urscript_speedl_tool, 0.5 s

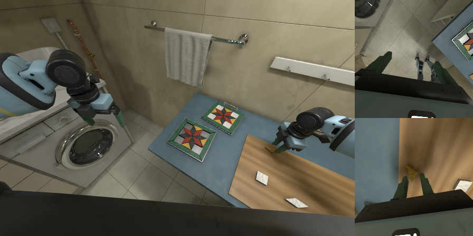R 478 518 271, 1 100 0, -21 0 -98, 31. L -264 344 279, 0 100 0, 100 0 -6, 110. Base. Camera 1354, 0 75 66, 100 0 0

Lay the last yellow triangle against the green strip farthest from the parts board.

speedl(in_tool([0.000, 0.000, 0.033, 0.00, 0.00, 0.00]), a=5) # right
rq_move(170) # right
speedl(in_tool([0.000, 0.000, 0.000, 0.00, 0.00, 0.00]), a=5) # left
rq_move(0) # left
set_base([0.000, 0.000, 0.000])
